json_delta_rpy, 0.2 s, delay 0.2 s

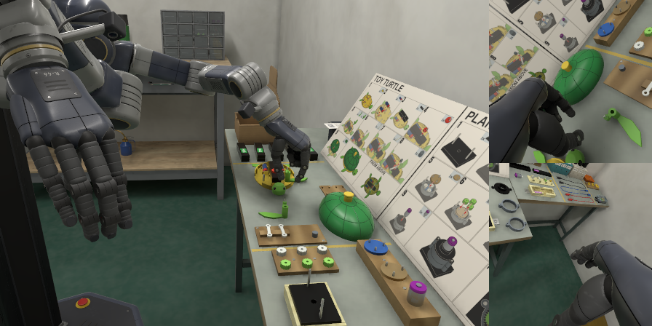R 494 -316 244, 0 0 -100, 89 -45 0, 96, tips 15 -12 123, 21 106 124, 4 106 125, -13 107 122, -28 104 102. L 617 180 80, 0 1 -100, -100 -4 0, 11, tips 15 -28 124, 15 -66 126, 7 -44 74, -10 -40 66, -22 -39 60. Camera 755 -599 436, -28 88 -38, 95 32 3

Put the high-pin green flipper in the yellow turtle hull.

{"right": {"position": {"x": 0.1, "y": -0.4, "z": -0.2}}, "left": {"position": {"x": 2.8, "y": -11.0, "z": -10.9}, "rotation": {"roll": 0.3, "pitch": 0.2, "yaw": -3.2}}}
